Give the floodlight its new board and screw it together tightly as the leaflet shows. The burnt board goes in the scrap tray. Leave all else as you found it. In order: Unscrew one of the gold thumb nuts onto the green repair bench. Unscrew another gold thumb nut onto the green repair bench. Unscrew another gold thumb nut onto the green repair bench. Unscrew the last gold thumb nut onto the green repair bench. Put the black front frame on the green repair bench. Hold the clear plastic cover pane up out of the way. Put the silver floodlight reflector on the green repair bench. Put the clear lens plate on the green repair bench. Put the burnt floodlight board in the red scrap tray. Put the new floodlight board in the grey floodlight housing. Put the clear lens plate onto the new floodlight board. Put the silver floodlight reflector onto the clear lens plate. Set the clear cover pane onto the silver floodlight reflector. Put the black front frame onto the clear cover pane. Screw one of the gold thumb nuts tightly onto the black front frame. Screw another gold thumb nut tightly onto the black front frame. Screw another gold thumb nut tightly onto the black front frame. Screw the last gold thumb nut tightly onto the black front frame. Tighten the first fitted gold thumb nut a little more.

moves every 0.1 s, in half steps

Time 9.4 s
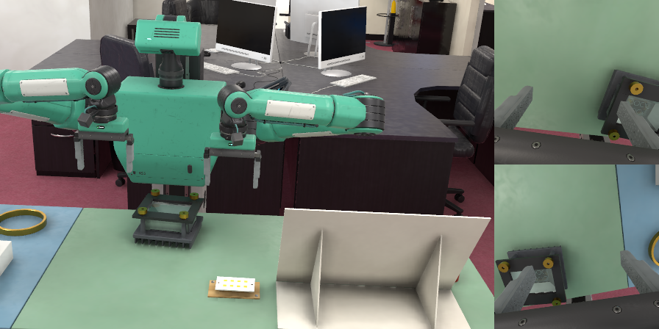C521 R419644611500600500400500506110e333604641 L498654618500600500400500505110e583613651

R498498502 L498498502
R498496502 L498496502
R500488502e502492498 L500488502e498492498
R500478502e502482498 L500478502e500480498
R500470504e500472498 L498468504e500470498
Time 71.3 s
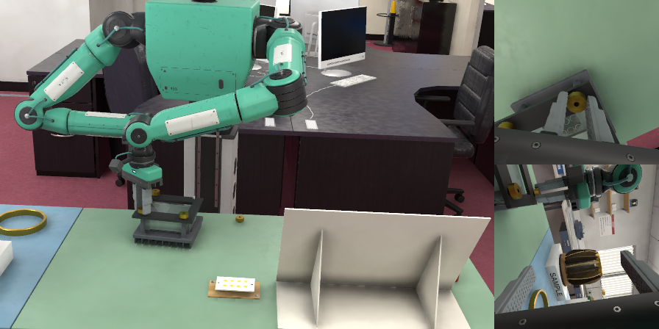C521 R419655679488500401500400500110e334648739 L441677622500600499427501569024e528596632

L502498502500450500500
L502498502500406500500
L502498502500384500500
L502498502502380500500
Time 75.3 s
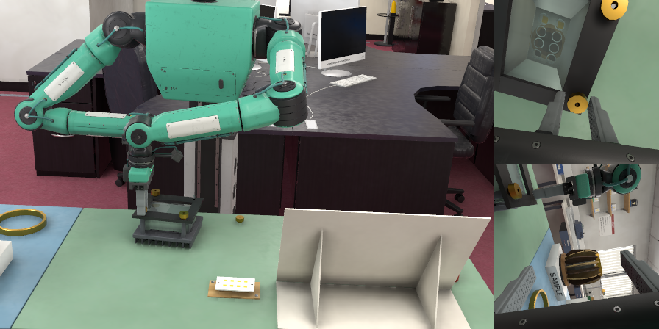C521 R419655679488500401500400500110e334648739 L441677622500600501500501400031e530603634

L502496502500620502500
L504498501500620502500
L504498501500620502500
L502498502498620500500
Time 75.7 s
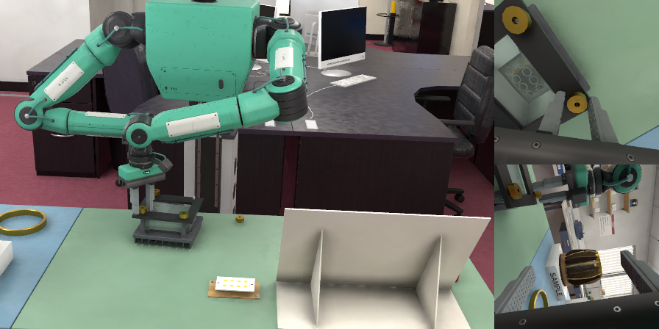C521 R419655679488500401500400500110e334648739 L441677622500600501416501446031e530600633

L502498502498620500500
L502498502500620500500
L502498502500620500500
L502498502500620500500
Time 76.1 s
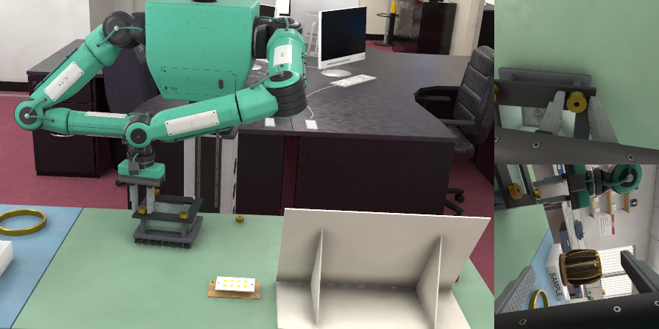C521 R419655679488500401500400500110e334648739 L441677622501600500405501533031e529597633

L502498502500612500469
L502498502500570500500
L502498502500526500500
hold
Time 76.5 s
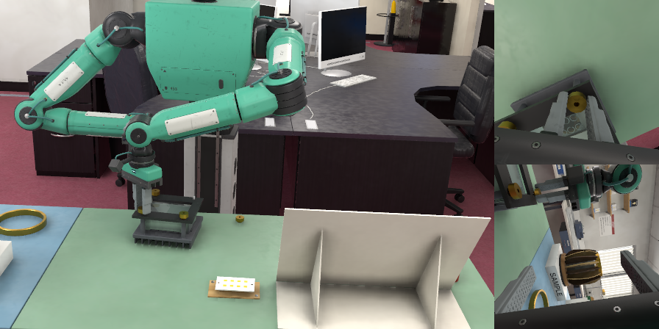C521 R419655679488500401500400500110e334648739 L441677622501600500428501569024e528595632

L502498502500492500500
L502498502500450500500
L502498502500404500500
L502498502500384500500
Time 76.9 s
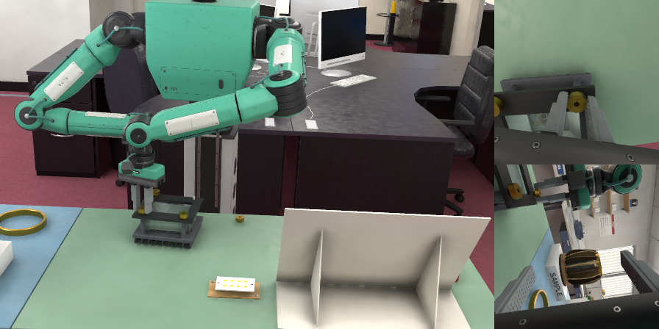C521 R419655679488500401500400500110e334648739 L441677622501600500404501528024e528596632

L502498502500382500500
L502498502500380500500
L502498502500380500500
L502498502500380500500
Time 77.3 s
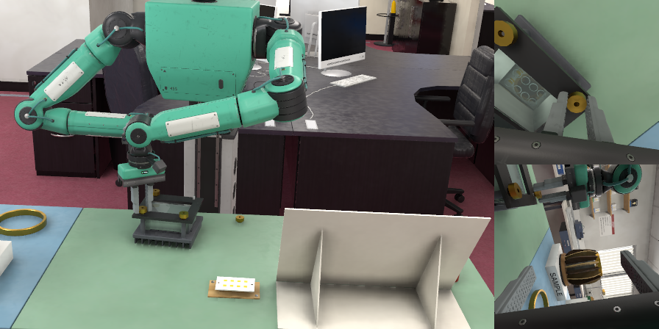C521 R419655679488500401500400500110e334648739 L441677622501600500418501443024e529599633

L502498502500380500500e502510502
L502498502500380500500
L502498502502380500500
L503498504502380500500
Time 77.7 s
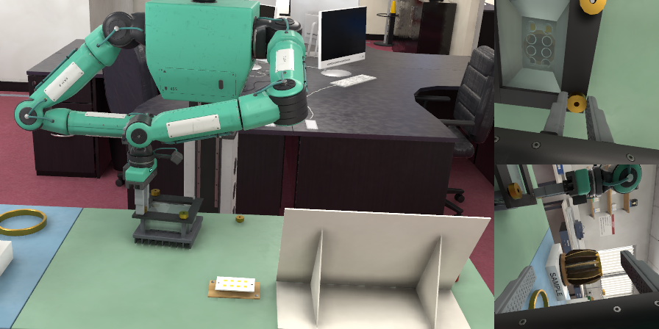C521 R419655679488500401500400500110e334649739 L441677622500600500494500400024e530602633

L503498504500382500500
L503498504502382500500
L503498504502380500500
L503498504500380500500
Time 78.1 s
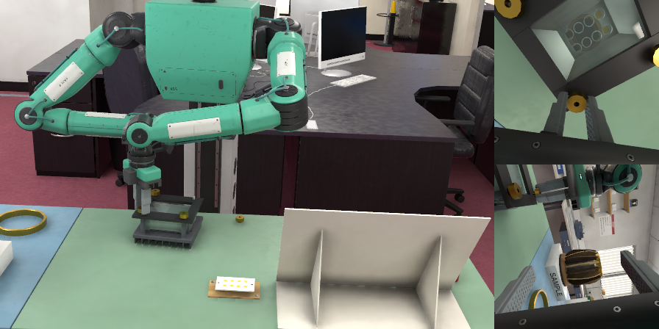C521 R419655679488500401500400500110e334649739 L441677622500600500574500433024e531606634

L503498504500380500500
L503498504502382500500
L501498504502380500500
L501498504500380500500
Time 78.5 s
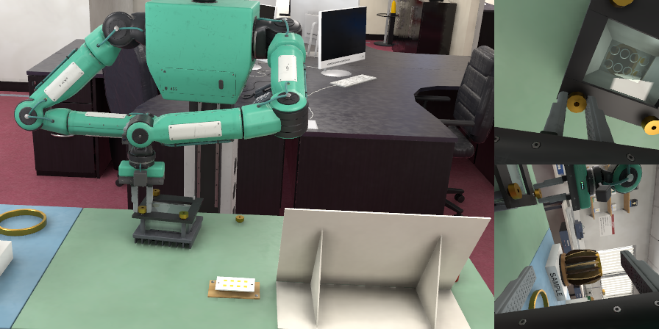C521 R419655679488500401500400500110e334649739 L441677622500600500599500516024e532611636

L501498504500380500500
L501498504502382500500
L501496504500382500500
L501494504500380500500
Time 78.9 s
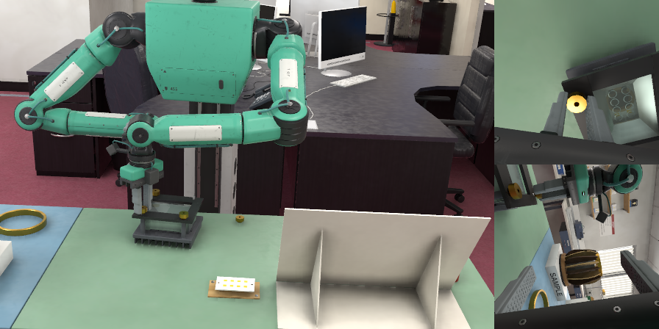C521 R419655679488500401500400500110e334649739 L441677622500600499559501581024e532616638

L501490504502388502500
L500492502500432502500e499508504
L500496502500476500500
L500498502
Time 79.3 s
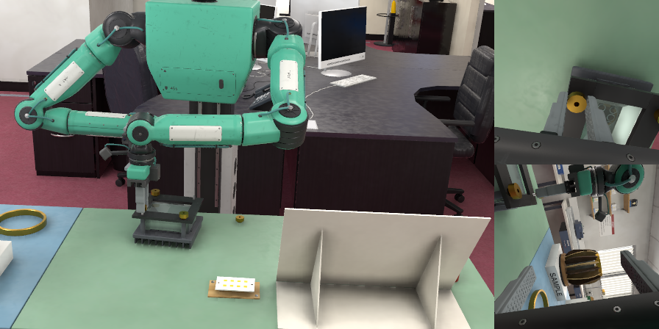C521 R420655679488500401500400500110e334648739 L441676622500600499509501600024e531619639

hold
L503494504500506502500
L506476501500538502500
L514456498500572500500
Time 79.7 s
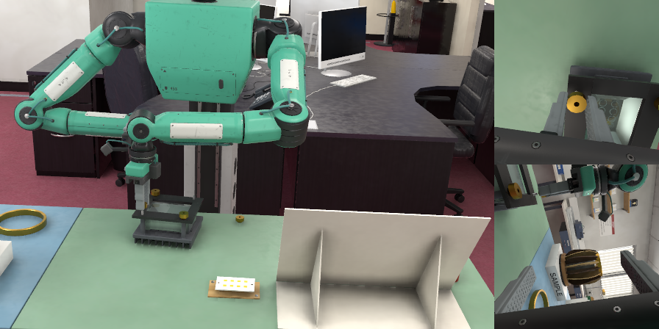C521 R419655679488500401500400500110e334648739 L442673622500600499529501596024e532617638

L545452490500586500500
L576464484500588500500
L598486479500590500500
L606506478500590500500
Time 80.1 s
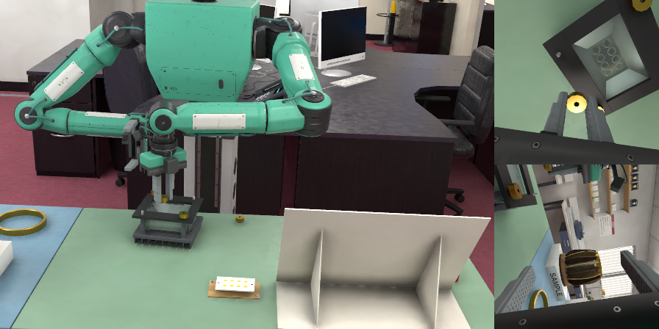C521 R419655679488500401500400500110e334648739 L455667619500600499577501564024e546609637

L606516478500590500500
L604520476500590500500
L602530476500590500500
L598542479500588500500
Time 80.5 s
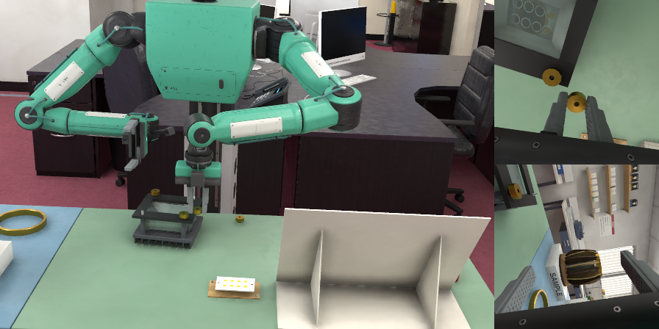C521 R420655679488500401500400500110e334648739 L480673613500600500600500494024e565606641

L592552480500590500500
L588560480500590500500
L586564482498590500500
L582564483498590500500e543500522
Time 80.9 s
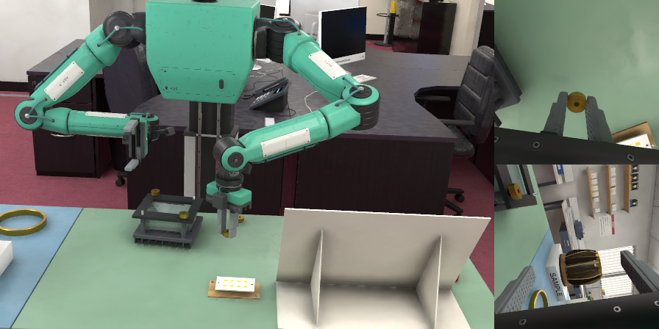C521 R420655679488500401500400500110e334648739 L500687609500600500574500433024e578607647

L575562484498590500500e533500518
L563556486498590500500e522506515
L539544493500590500500e507502505
L516530498500584500500
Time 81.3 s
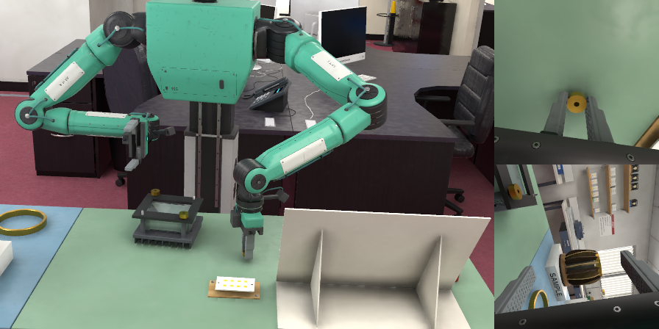C521 R420655679488500401500400500110e334649739 L511698607500600500516500401024e583607650

L502514500498552500500
hold
L501504504500502500500
hold
L501504504500500500512
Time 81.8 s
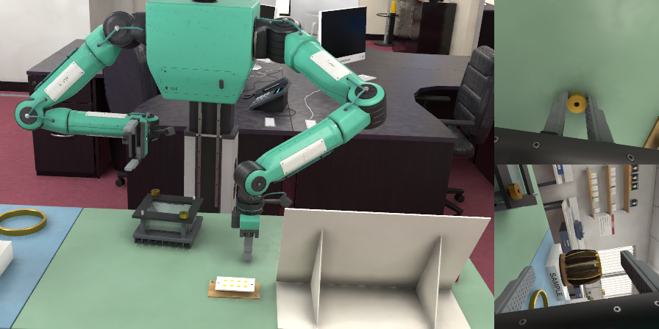C521 R420655679488500401500400500110e334649739 L511699607500600500501500400024e583607650

hold
hold
hold
hold
hold
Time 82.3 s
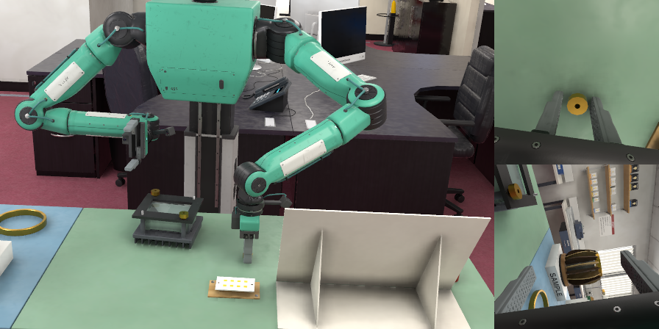C521 R420655679488500401500400500110e334649739 L511699607500600500501500400036e583607650

hold
L495476505500538500500
L487454510500578500500
L465442525500592500500
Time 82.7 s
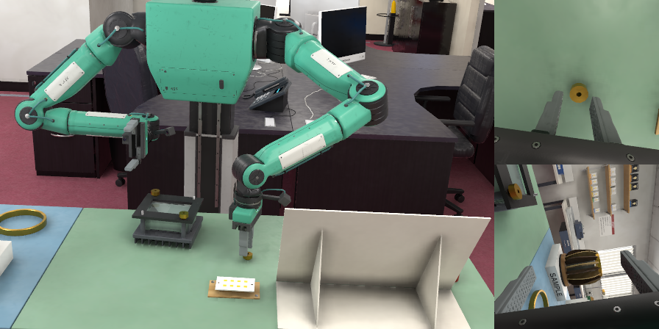C521 R420655679488500401500400500110e334649739 L509693608500600500465500406036e584604649

L443442544500592500500
L432442552500592500500
L429442554500594500500
L427444554500594500500e454468470
